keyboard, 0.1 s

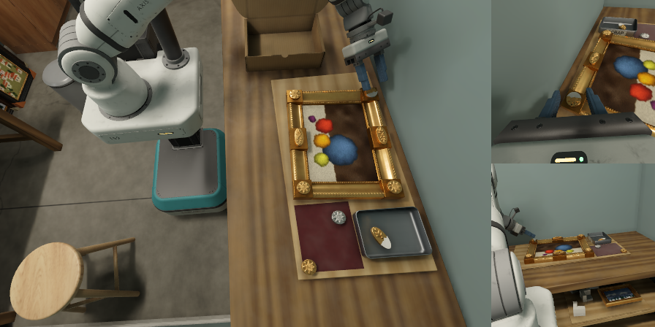R 337 537 467, 38 61 -69, -88 1 -48, 50. Base. Camera 617, -5 92 38, 100 6 0

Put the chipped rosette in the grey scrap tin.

> d1 f8 s2 x8
